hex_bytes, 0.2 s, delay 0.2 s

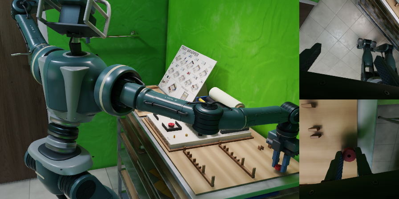R 477 604 897, 0 100 0, 49 0 -87, 26. L -364 312 1629, 0 100 0, 75 0 -66, 110. Base. Camera 640, 1 37 93, 100 -3 0

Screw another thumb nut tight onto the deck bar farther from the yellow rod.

7EC6087228027E6647DB2800800800800800800000800800800
